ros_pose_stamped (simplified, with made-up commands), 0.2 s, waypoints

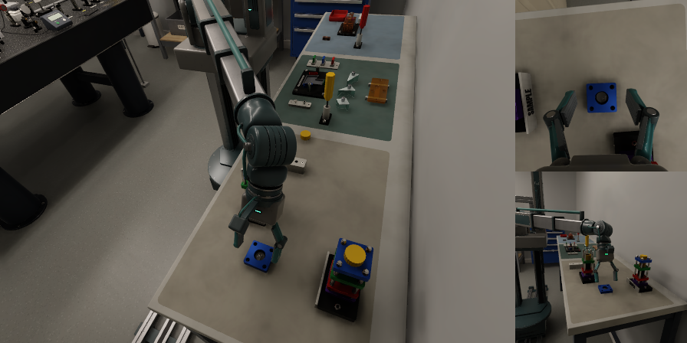R 799 492 55, 42 -2 -91, -5 -100 0, 73. Camera 1010 624 572, -59 -30 -75, -37 93 -8
pose: {position: {x: 0.7989, y: 0.4924, z: 0.0545}, orientation: {x: 0.976, y: -0.022, z: 0.216, w: 0.006}}
gripper: {position: 0.0733}

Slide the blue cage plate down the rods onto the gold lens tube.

pose: {position: {x: 0.7991, y: 0.4919, z: 0.0420}, orientation: {x: 0.976, y: -0.022, z: 0.216, w: 0.006}}
